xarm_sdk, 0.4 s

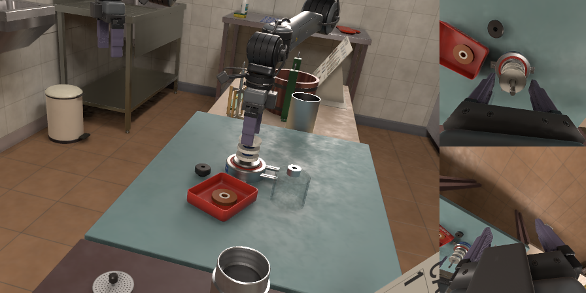R 370 -212 240, 0 0 -100, -50 -87 0, 94. L 355 220 110, 0 0 -100, -98 -18 0, 72. Camera 1213 515 492, -83 -36 -43, -45 89 12
right.set_servo_cartesian([370.0, -211.6, 240.2, 179.9, -0.2, -29.8])
right.set_gripper_position(850)
left.set_servo_cartesian([355.3, 219.9, 109.9, -179.7, -0.1, -79.4])
left.set_gripper_position(651)

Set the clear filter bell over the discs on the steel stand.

right.set_servo_cartesian([370.2, -211.3, 240.2, 179.9, -0.2, -29.8])
left.set_servo_cartesian([359.9, 231.2, 160.8, -179.9, 0.1, -79.4])
